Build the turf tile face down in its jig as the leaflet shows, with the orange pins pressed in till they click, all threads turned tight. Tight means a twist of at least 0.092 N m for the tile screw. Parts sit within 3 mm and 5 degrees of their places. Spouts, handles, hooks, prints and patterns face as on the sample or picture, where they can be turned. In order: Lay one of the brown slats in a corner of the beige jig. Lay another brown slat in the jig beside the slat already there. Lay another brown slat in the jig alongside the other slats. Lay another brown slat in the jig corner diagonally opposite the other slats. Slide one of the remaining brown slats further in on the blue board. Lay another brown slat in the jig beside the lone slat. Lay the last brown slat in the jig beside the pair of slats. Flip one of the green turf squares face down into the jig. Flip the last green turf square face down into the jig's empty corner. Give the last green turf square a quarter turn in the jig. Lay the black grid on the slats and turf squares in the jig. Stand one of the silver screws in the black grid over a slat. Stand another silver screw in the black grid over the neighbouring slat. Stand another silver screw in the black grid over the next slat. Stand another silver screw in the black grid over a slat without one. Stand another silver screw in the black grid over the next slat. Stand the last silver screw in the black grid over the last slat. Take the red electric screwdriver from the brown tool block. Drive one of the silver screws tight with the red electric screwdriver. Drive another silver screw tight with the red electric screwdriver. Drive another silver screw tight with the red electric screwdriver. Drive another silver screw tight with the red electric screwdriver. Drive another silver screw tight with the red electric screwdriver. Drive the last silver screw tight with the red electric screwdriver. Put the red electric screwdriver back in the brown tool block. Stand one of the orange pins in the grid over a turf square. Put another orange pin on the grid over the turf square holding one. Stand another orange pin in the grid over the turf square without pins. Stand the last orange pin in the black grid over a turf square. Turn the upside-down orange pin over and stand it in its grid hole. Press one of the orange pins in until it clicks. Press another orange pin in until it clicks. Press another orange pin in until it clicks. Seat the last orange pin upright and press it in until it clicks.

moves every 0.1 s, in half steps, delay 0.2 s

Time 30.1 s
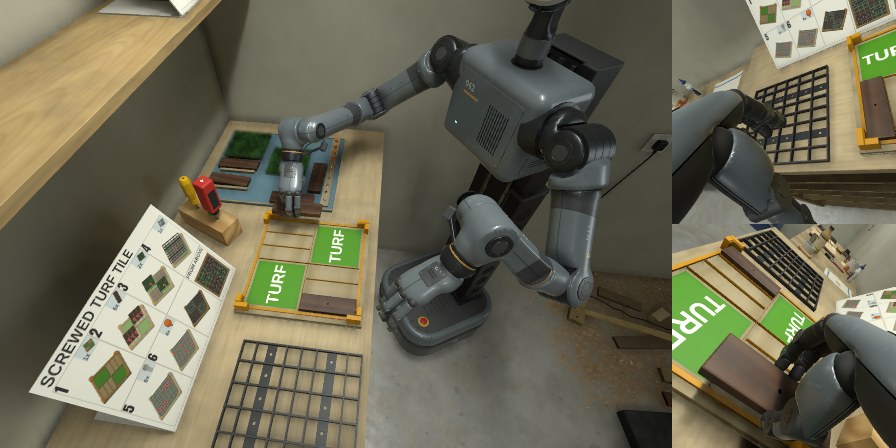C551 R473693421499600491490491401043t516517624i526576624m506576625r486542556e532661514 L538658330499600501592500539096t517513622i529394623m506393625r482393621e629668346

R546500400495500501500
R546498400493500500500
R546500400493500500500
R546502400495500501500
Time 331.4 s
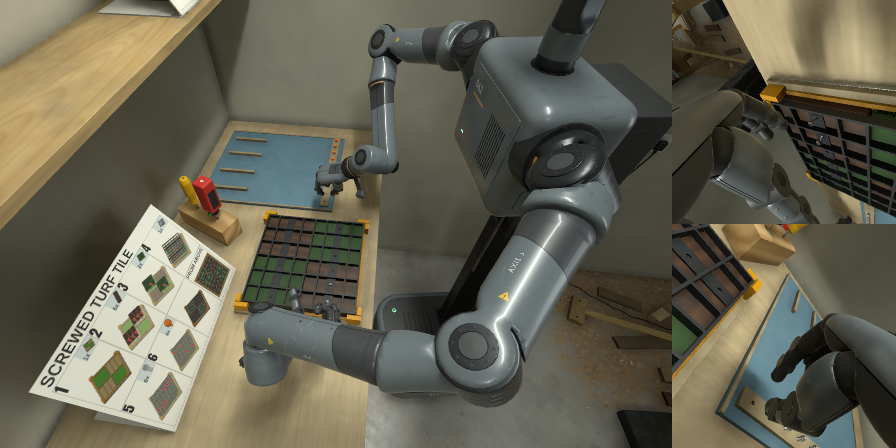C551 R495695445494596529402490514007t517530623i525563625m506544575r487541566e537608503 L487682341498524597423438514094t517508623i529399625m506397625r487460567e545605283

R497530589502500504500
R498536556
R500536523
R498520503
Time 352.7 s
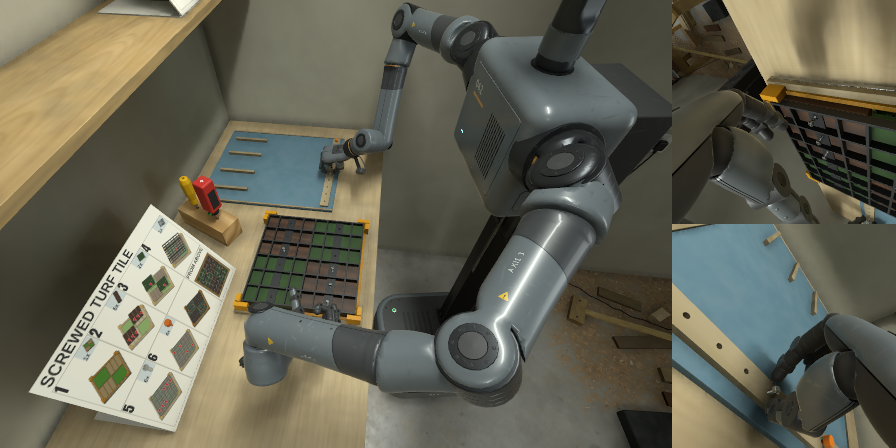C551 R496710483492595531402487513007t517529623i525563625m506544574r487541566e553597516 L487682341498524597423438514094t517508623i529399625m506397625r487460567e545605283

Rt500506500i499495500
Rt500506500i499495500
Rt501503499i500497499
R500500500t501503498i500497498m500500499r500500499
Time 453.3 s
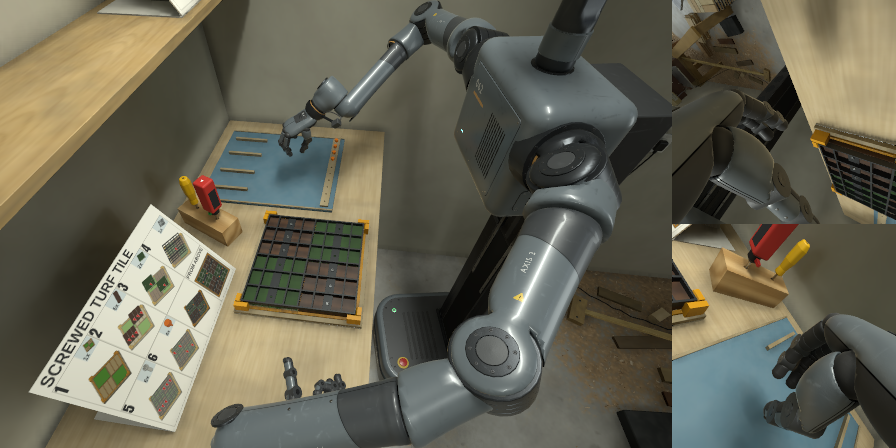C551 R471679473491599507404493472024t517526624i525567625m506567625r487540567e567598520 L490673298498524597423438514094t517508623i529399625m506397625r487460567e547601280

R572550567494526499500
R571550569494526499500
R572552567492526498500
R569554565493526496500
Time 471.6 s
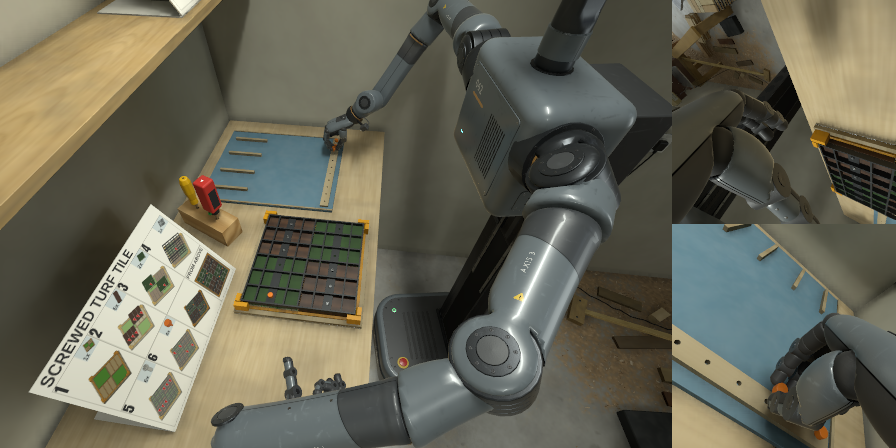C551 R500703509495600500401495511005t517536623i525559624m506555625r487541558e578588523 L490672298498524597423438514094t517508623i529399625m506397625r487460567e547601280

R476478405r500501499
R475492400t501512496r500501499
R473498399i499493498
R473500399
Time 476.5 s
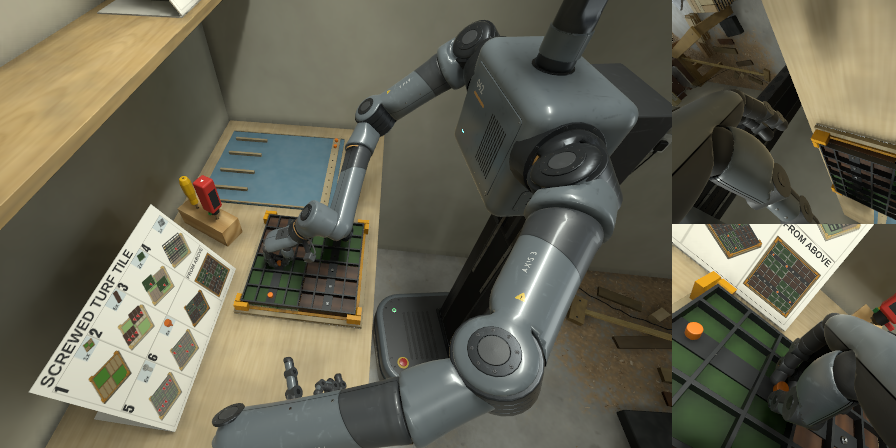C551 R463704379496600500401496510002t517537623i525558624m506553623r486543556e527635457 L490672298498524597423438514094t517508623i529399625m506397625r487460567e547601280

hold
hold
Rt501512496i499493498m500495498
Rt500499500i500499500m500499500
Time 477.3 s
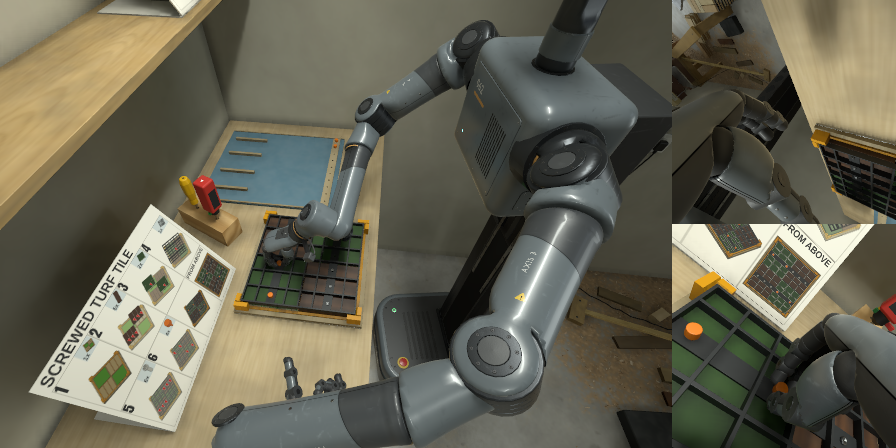C551 R463704379496600500401496510005t517535623i525559624m506554624r486543556e527635457 L490672298498524597423438514094t517508623i529399625m506397625r487460567e547601280

R500500500t500492500i501509500m500510500r500499504
Rt500492500i501510500m500510500r500499505
Rt500494500i501506500m500508501r500500506
Ri500500501r500499506
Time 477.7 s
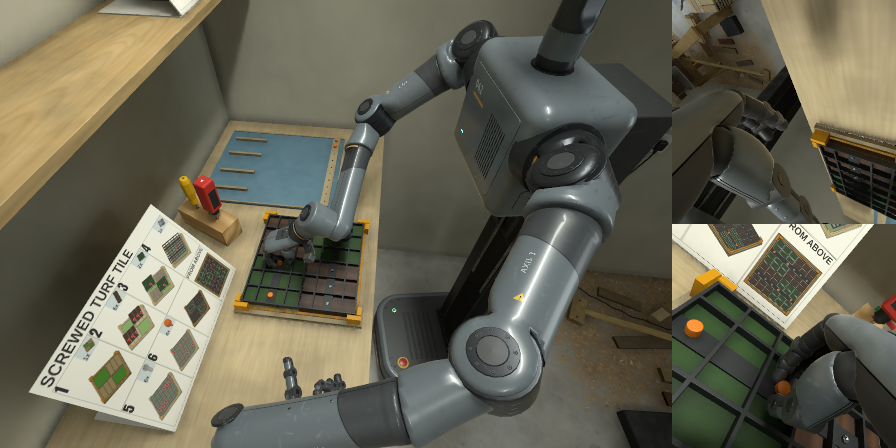C551 R463705379497600500401497510012t517532623i525563624m506559624r486543557e527635457 L490673298498524597423438514094t517508623i529399625m506397625r487460567e547601280

R500498500i500498500
R500494500i500498500m500501500r500498504
R500484500
R502474501e491488508
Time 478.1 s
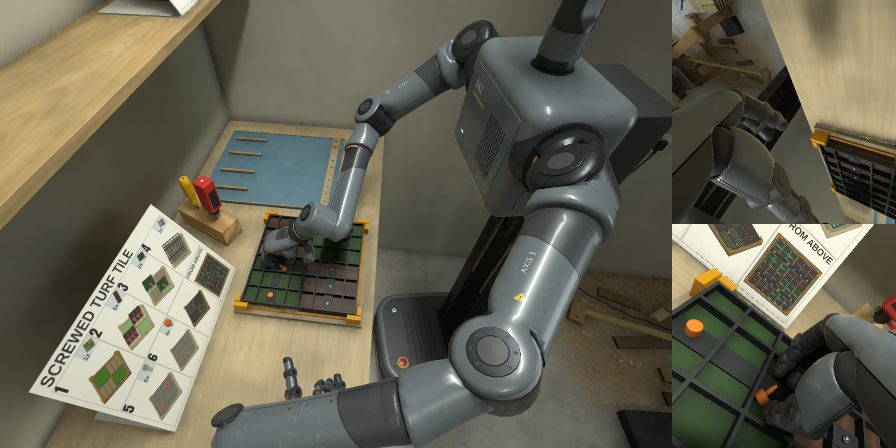C551 R463705379497600500401497510024t517526623i525568625m506566625r487541564e527635457 L490672298498524597423438514094t517508623i529399625m506397625r487460567e547601280

R504466514
R510464536
R518470561
R526486587
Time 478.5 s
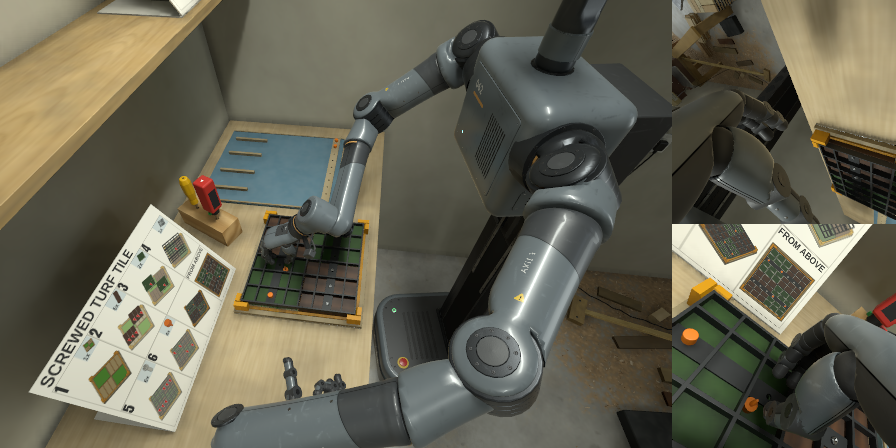C551 R463701380496600500401496510025t517526623i525567625m506567624r487540566e526633460 L490673298498524597423438514094t517508623i529399625m506397625r487460567e547601280

R529496602e530486596
R530500605e535478596
R531500603e542476591
R529500602500500500500e547472587
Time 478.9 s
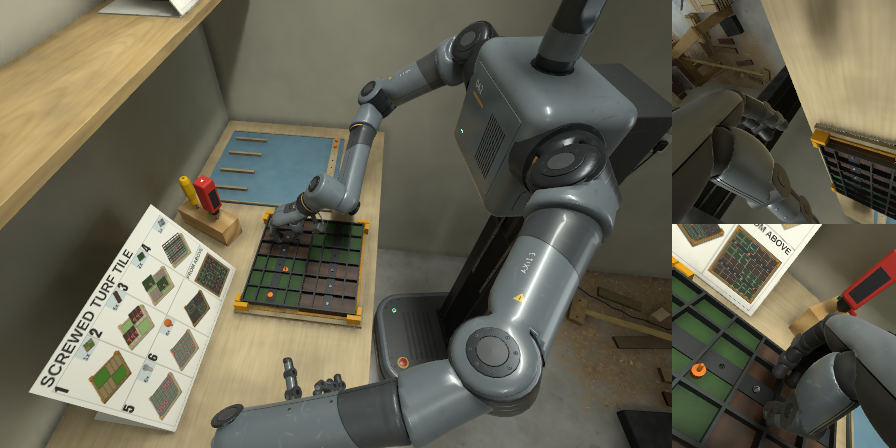C551 R468696397497600500401497510025t517526623i525567625m506567624r487540566e530631477 L490673298498524597423438514094t517508623i529399625m506397625r487460567e547601280

R529500602e550466582
R531500603e553460577
R531500603e556454571
R531500603502500501500e557448565
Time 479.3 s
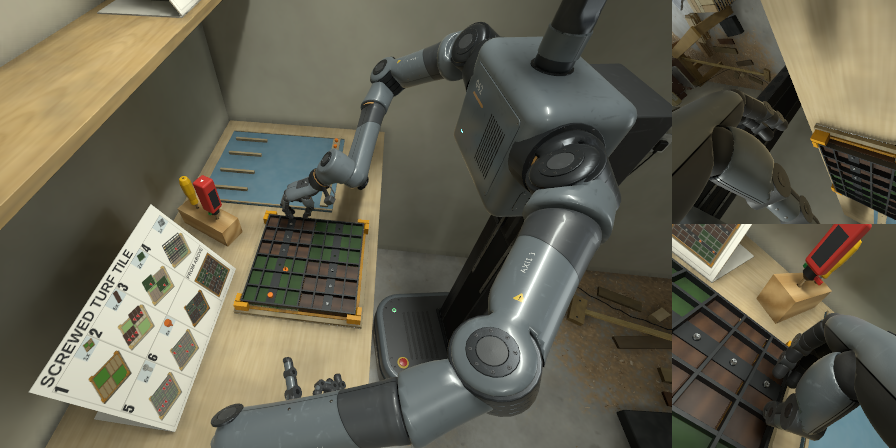C551 R474696420496600500401496510025t517526623i525567625m506567624r487540566e540625497 L490673298498524597423438514094t517508623i529399625m506397625r487460567e547601280

R531500603e557444558
R531500603500500500500e557436554
R529500602
R528500604
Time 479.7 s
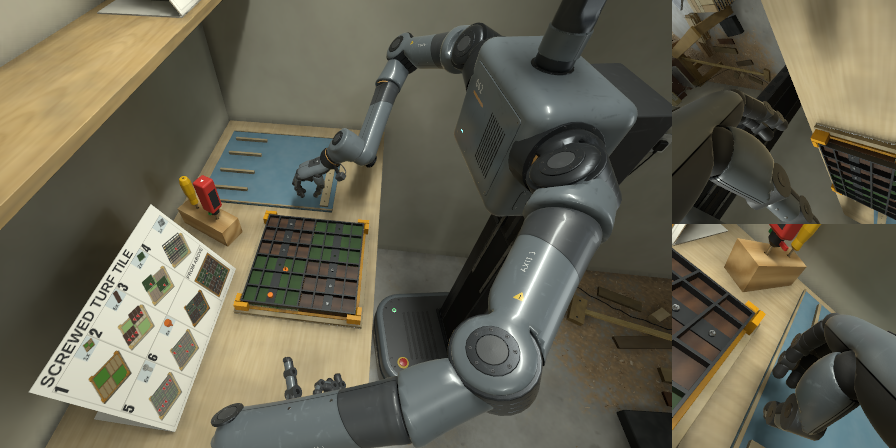C551 R481696442496600500401496510025t517526623i525567625m506567624r487540566e553614511 L490672298498524597423438514094t517508623i529399625m506397625r487460567e547601280

R530500605
R530500605
R531500603501500503500
R531500603
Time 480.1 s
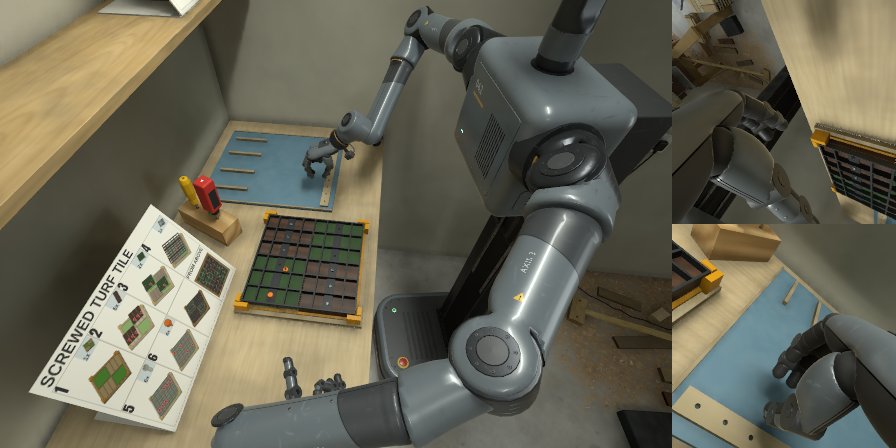C551 R488696465496600500401496511025t517526623i525567625m506567624r487540566e565600519 L490672298498524597423438514094t517508623i529399625m506397625r487460567e547601280

R531500603
R528500604
R528500604
R527504601499500502500
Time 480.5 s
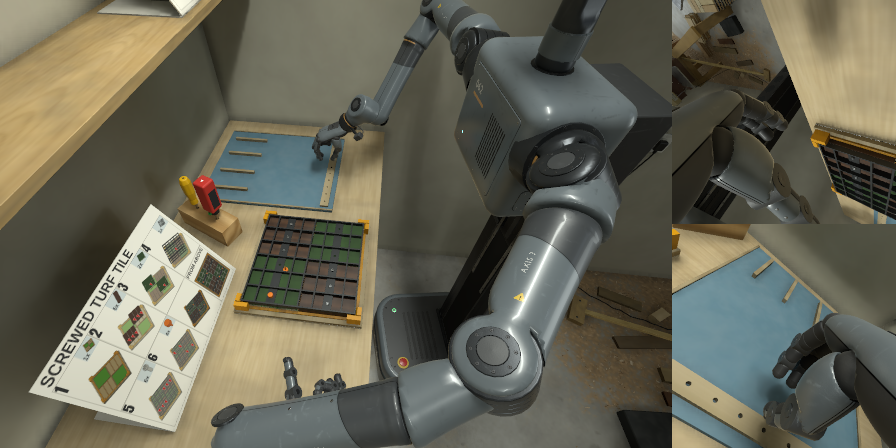C551 R495696488495600500401495511025t517526623i525567625m506567624r487540566e574586522 L490672298498524597423438514094t517508623i529399625m506397625r487460567e547601280

R524508586
R520512558e503494499
R511514537e502504501
R506512526e512514503
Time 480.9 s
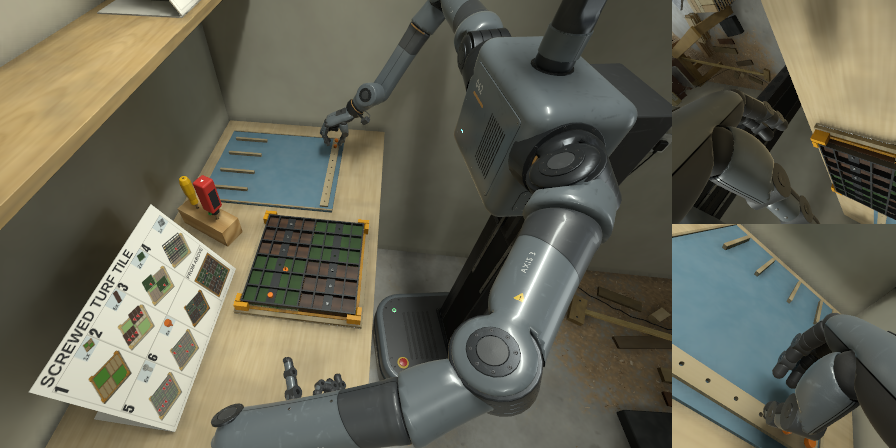C551 R501697509495600500401495511025t517526623i525567625m506567624r487540566e578580522 L490672298498524597423438514094t517508623i529399625m506397625r487460567e547601280

R508516523e523524504
R508514526e537536503
R508520526e547550502
R509528521e539558500
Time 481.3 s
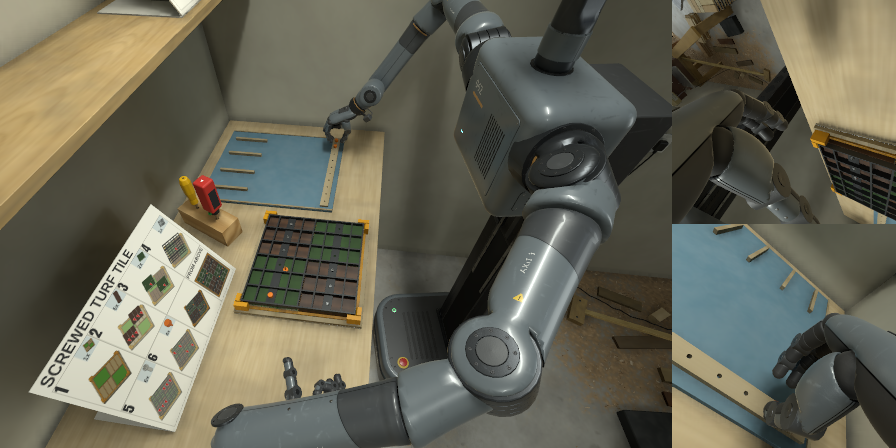C551 R503700516495600500401495511025t517526623i525567625m506567624r487540566e581582522 L489673298498524597423438514094t517508623i529399625m506397625r487460567e547601280

R501522510e521538496
R499510502500500500500e508514498
hold
hold
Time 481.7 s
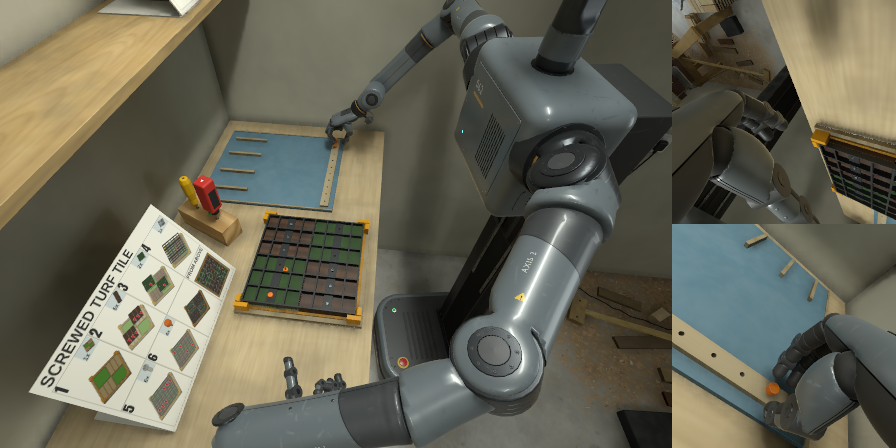C551 R505705520495600500401495512025t517526623i525567625m506567624r487540566e589593523 L490672298498524597423438514094t517508623i529399625m506397625r487460567e547601280

hold
hold
R495506501
R487512502
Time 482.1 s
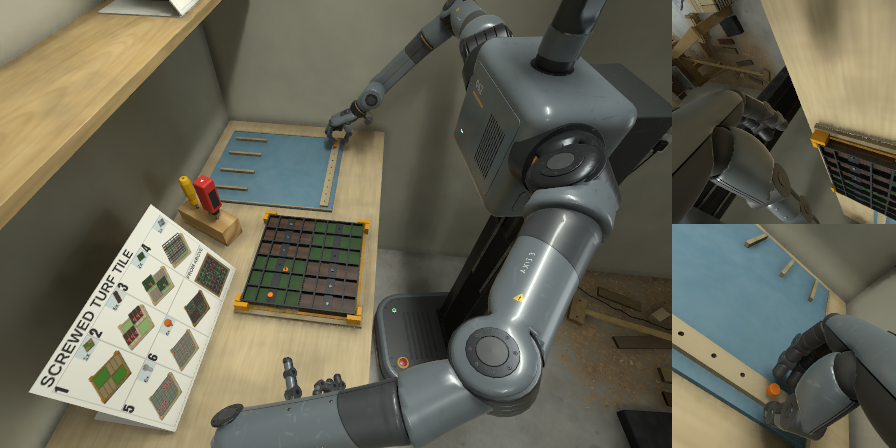C551 R504705520495600500401495511025t517526623i525567625m506567624r487540566e589593523 L490673298498524597423438514094t517508623i529399625m506397625r487460567e547601280

R486518504
R491518504
R496516502
R500512500
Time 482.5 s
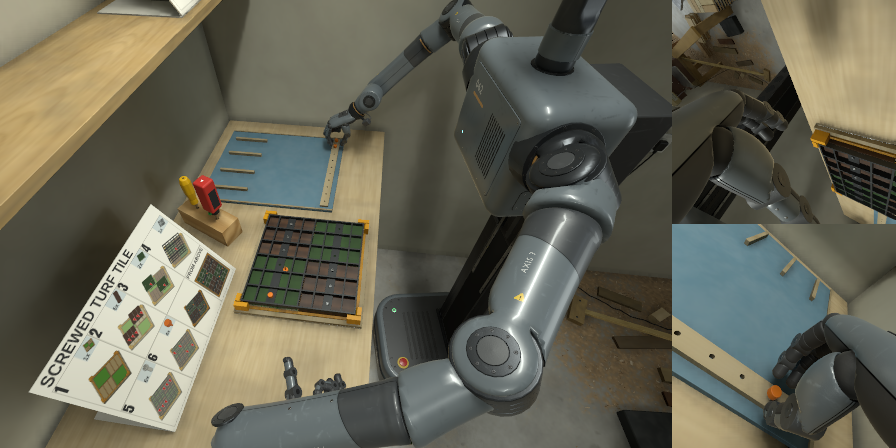C551 R502707520495600500401495511025t517526623i525567625m506567624r487540566e589597522 L490673298498524597423438514094t517508623i529399625m506397625r487460567e547601280

R500508500
hold
R500500500
hold
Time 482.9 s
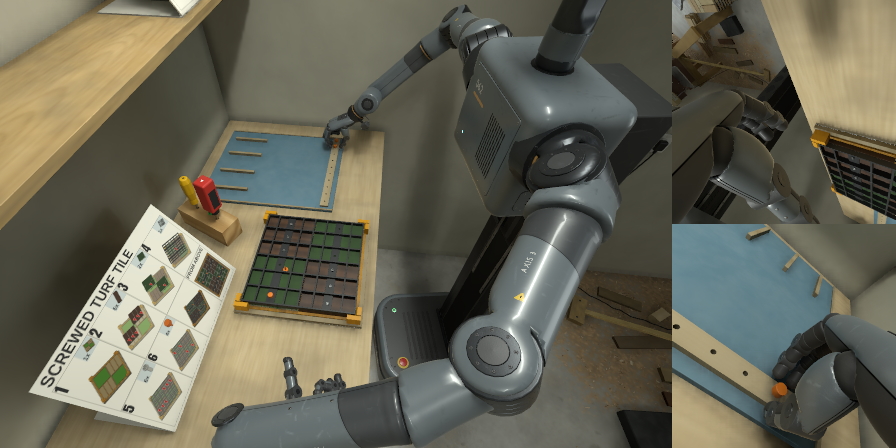C551 R502710520495600500401495511025t517526623i525567625m506567624r487540566e590602522 L490672298498524597423438514094t517508623i529399625m506397625r487460567e547601280

Rt500501500i500498500m500497500
Rt500504500i500495500m500495500e482480503
Re482480503
Ri500495500m500495500e482480503
Rt500503500i500495500m500495500e482480503
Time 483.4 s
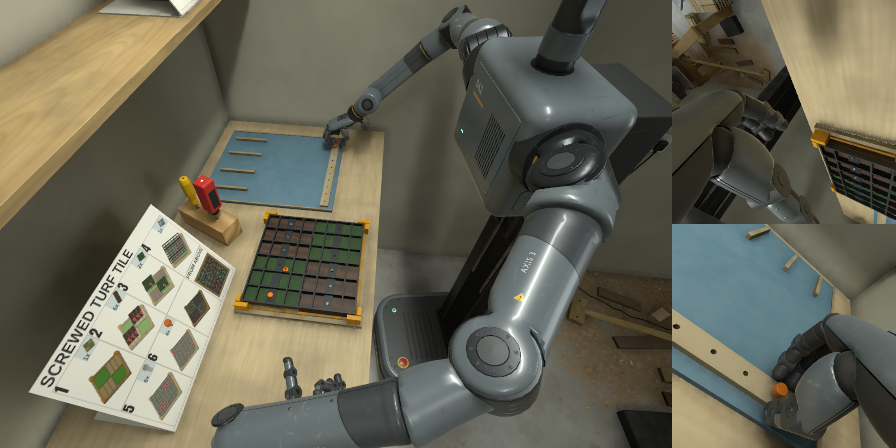C551 R502710520495600500401495511021t517527623i525566625m506565625r487540566e590602522 L490672298498524597423438514094t517508623i529399625m506397625r487460567e547601280

Ri500495500m500495500e482480503
Rt500503500i500495500m500495500e482480503
Rt499503500i500495500m500495500e482480503
Rt499503500i500495500m500495500e482480503
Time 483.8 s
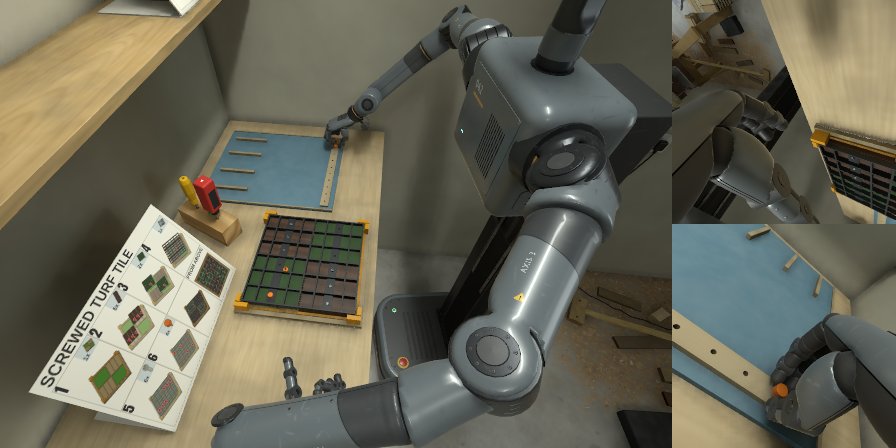C551 R502710520495600500401495511012t517531623i525559625m506559625r487540566e590602522 L490673298498524597423438514094t517508623i529399625m506397625r487460567e547601280

Rt500501499i500498499m500499499e482480503
Rt501508498i500496498m500497498r500500498e482480503
Rt502514495i500494497m500495496r500500497e482480503
Rt502515495m500494496e482480503
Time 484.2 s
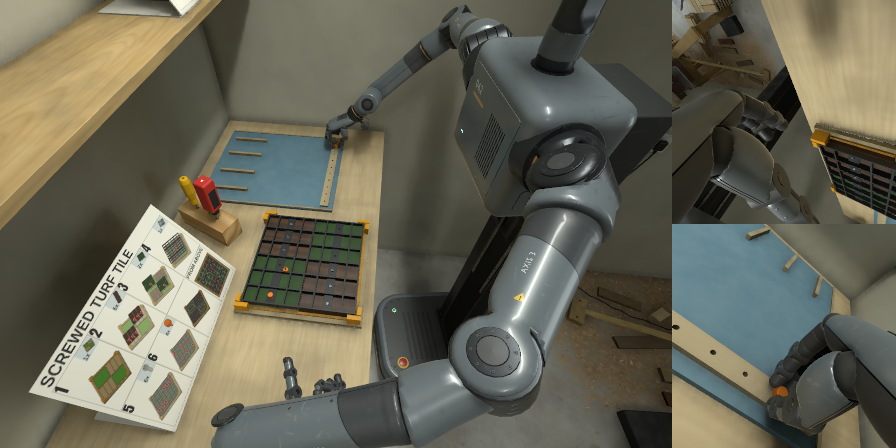C551 R501710520495600500401495511007t517532624i524556625m506555625r487540566e590602522 L490673298498524597423438514094t517508623i529399625m506397625r487460567e547601280

Ri499492498m500493497r500500497e482480503
Rt501513496i499492497r500500497e482480503
Rt501512497m500492497e482480503
Rr500500497e482480503
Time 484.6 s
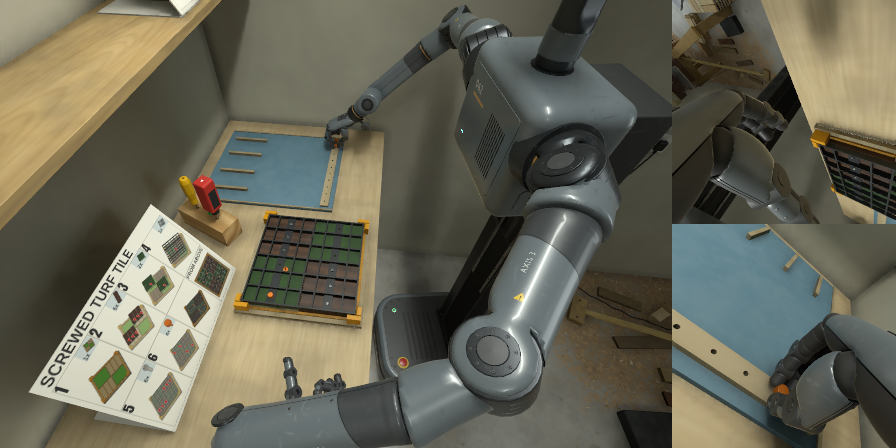C551 R502710520495600500401495511004t517535622i524556624m506556624r487540564e590602522 L490672298498524597423438514094t517508623i529399625m506397625r487460567e547601280

Re482480503
Re482480503
R500498500t501513496m500493497r500501498
R499492497
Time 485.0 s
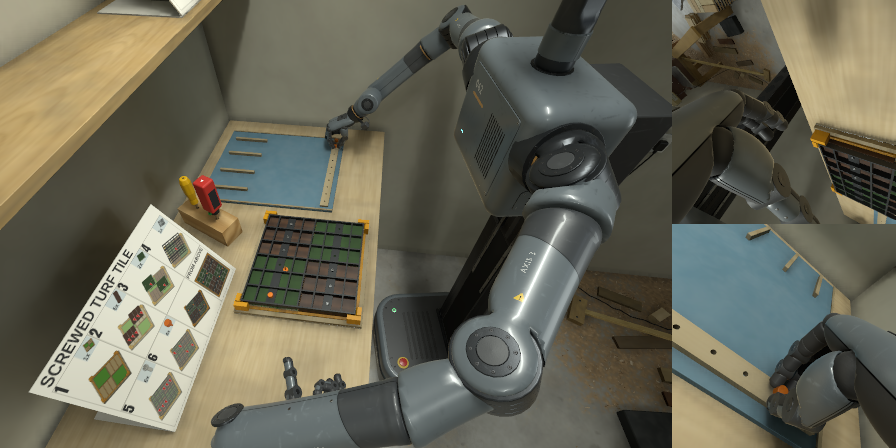C551 R502710520495600500401495511004t517534623i524556624m506555624r487540560e590602522 L490673298498524597423438514094t517508623i529399625m506397625r487460567e547601280

R499480497
R500462493r500501499
R498448480
R497452457
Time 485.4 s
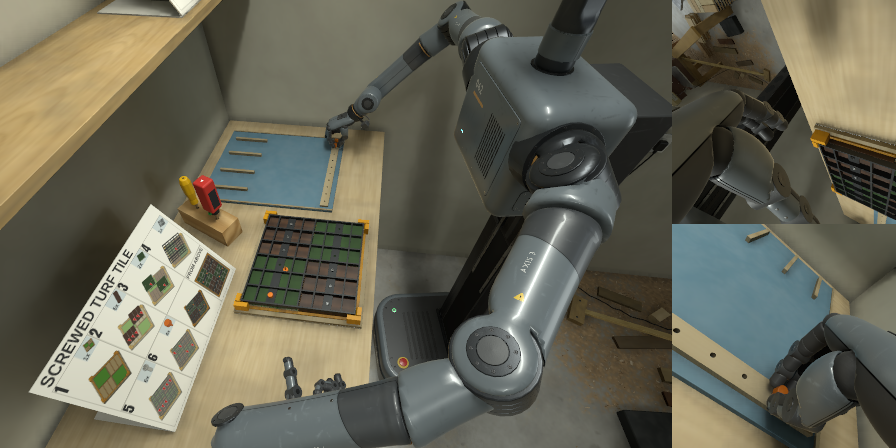C551 R502708520495600500401495511004t517534623i524556624m506555625r487541558e588598522 L490672298498524597423438514094t517508623i529399625m506397625r487460567e547601280

R500462440r500501499
R504472429
R504484412501500498500
R505492399
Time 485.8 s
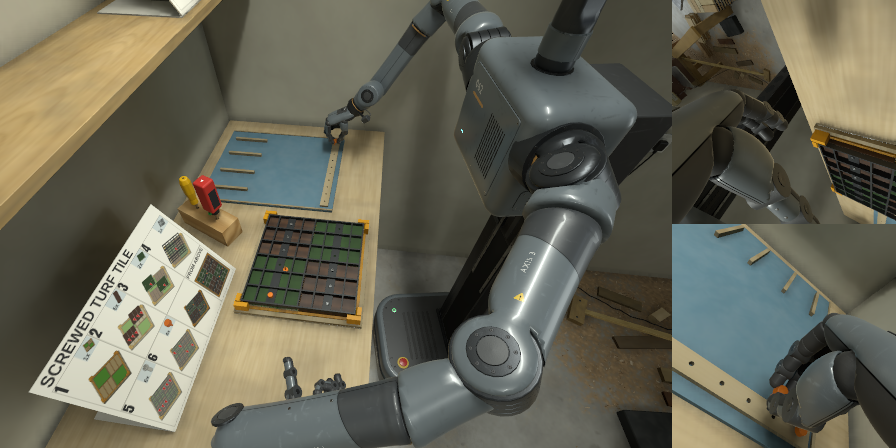C551 R501698512495600500401495511004t517534623i524556624m506555625r487542557e579581522 L489673298498524597423438514094t517508623i529399625m506397625r487460567e547601280

R505498392
R504500389
R501500390501500498500
R501502390
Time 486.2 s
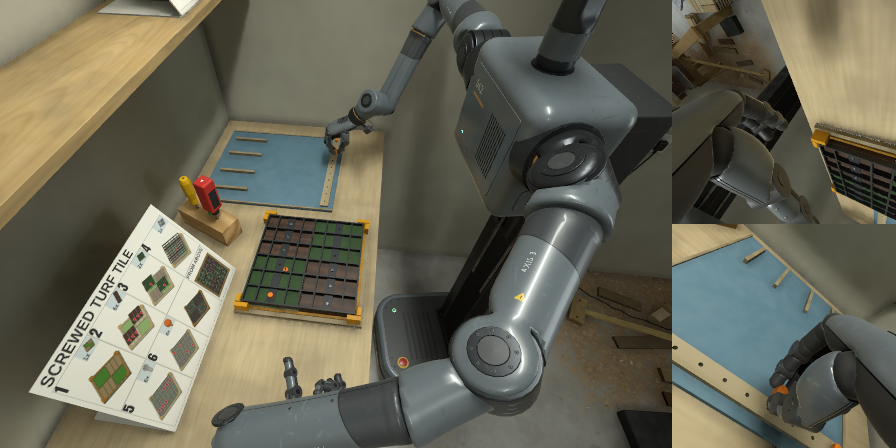C551 R502695494495600500401495511004t517534623i524556624m506555625r486543557e577582522 L490672298498524597423438514094t517508623i529399625m506397625r487460567e547601280

R501500390
R501500390498500499500
R500500392
R500500392e464588470
